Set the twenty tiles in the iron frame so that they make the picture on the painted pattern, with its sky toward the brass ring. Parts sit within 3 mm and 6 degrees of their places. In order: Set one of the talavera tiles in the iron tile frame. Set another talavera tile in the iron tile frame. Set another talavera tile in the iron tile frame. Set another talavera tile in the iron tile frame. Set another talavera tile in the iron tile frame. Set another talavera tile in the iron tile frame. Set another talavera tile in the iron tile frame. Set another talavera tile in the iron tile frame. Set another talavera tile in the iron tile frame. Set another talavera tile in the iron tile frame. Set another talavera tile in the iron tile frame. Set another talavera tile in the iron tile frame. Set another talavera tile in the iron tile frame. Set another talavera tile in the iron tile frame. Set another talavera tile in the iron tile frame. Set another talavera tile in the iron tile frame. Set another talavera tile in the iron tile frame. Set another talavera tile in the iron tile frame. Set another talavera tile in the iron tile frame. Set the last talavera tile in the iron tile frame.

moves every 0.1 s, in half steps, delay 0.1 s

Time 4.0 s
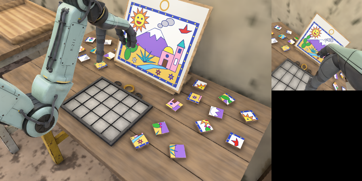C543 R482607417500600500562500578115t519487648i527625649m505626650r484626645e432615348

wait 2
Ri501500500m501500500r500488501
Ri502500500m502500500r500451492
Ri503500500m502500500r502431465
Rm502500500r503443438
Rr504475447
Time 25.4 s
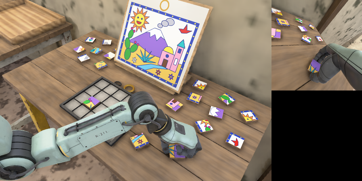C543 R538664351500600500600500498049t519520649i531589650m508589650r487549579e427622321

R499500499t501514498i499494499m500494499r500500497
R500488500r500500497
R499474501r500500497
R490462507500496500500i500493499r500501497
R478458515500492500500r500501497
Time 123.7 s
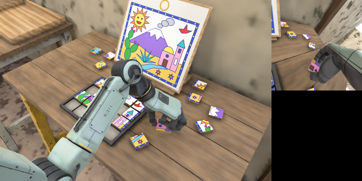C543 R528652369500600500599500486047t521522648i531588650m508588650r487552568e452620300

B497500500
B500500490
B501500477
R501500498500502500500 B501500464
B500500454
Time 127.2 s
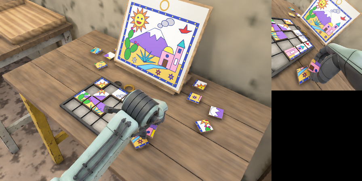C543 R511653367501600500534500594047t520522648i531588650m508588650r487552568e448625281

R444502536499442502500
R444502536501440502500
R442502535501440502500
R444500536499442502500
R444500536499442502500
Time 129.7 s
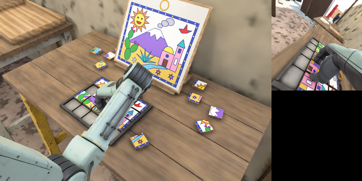C543 R477660390500600500424499566051t519520649i531590650m508590650r487552568e459620303

R502480499t500491500i500510500m500510500r500497507
R510478493500504500500t500491500i500511500m500510499r500498508
R523480486498508499500r500499506
R543484475498516499500m500503500r500500504
R561488468500522500500
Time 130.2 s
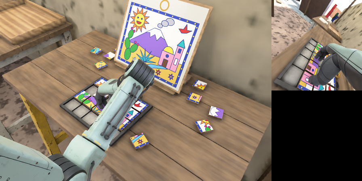C543 R480655389500600500427500568074t519509649i531603650m508603650r487548577e460619302

R580494461500530500500r500500501
R595498459500536500500
R602500465500540500500
R605502475498544499500
R608502488499546498500
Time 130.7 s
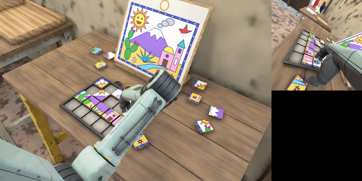C543 R503654379499600501450499587076t519508649i531604650m508604650r487548579e464620297

R610500501499546498500
R608500517499548498500
R605500533501550498500
R599500548501548498500
R590498562501546498500
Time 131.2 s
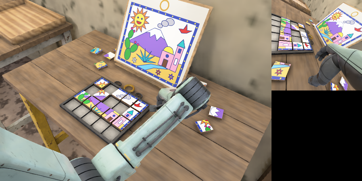C543 R532654381499600500493500600076t519508649i531604650m508604650r487548579e474616299

R582498574499546496500
R574498582499544496500
R568498589501540496500
R560500593503536497500
R547504581501530496500
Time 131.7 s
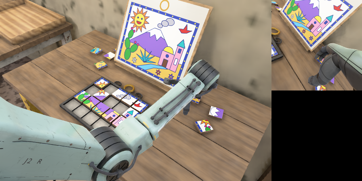C543 R555654400498600499535501594076t519508649i531604650m508604650r487548579e486606314

R533506564501522496500
R523510542503512497500
R514512523501506496500
R507512512
R504510507
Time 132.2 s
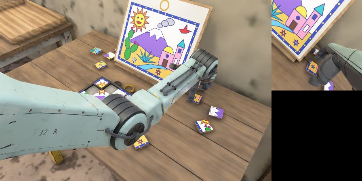C543 R565657415499600499551501586076t519508649i531604650m508604650r487548579e493594326

R503506503
hold
hold
hold
R499514502t500504500i500496500m500496500
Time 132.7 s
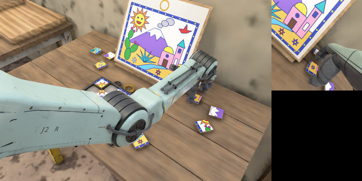C543 R565658415500600500551500586076t519508649i531604650m508604650r487548579e494593327

R499530502t500508500i500493500m500493500
R499532502t500510500i500490500m500490500
R499524502t500511500i500489500m500490500
R500514500t500510500i500489500m500489500
Rt500509500i500495500m500495500
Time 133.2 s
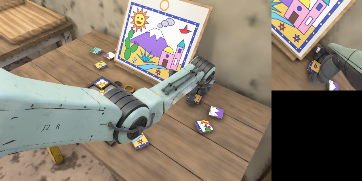C543 R565664416500600500551500586055t519519649i531593650m508593650r487548579e494592328

Rt500498500i499500500m500499500
R499504498500500500500t500502499i499498499m500498499
Rt501507499i499495499m500496499r500500497
Rt501512498i500494499m500494498r500500496
R498500499
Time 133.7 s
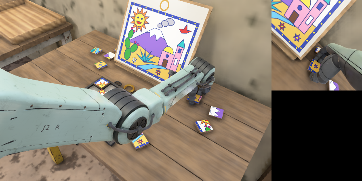C543 R565664416500600500551500586049t519521648i530589650m508589650r487548579e494592327

R500488500t501513499i500493500m500494499r500500497
R499474498i499493499r500500497
R493462488500496500500t500512498r500500497
R486458475500490500500r500501497
R474464459502482501500
